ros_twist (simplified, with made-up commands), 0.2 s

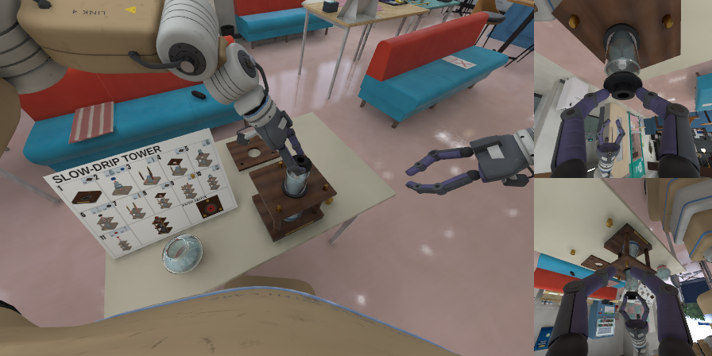R 358 -305 300, 18 55 -82, -95 32 0, 19, tips 0 -18 146, 0 18 147. L 395 -55 299, 2 -57 -82, 100 4 0, 39, tips 0 27 146, 0 -28 147. Base. Head 4 54. Camera 95 3 634, 58 4 -81, 7 -100 0

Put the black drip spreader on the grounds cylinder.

right_twist: {linear: {x: 0.000, y: 0.000, z: 0.000}, angular: {x: 0.00, y: 0.00, z: 0.00}}
right_gripper: {position: 0.019}
right_thumb: {thumb_x: 0.000, thumb_y: 0.000, thumb_z: 0.000}
right_index: {index_x: 0.000, index_y: 0.000, index_z: 0.000}
left_twist: {linear: {x: 0.001, y: 0.002, z: -0.050}, angular: {x: 0.00, y: 0.00, z: 0.00}}
left_gripper: {position: 0.024}
left_thumb: {thumb_x: 0.000, thumb_y: 0.000, thumb_z: 0.000}
left_index: {index_x: 0.000, index_y: 0.000, index_z: 0.000}
cmd_vel: {linear: {x: 0.000, y: 0.000}, angular: {z: 0.00}}
head: {pan: 0.00, tilt: 0.00}
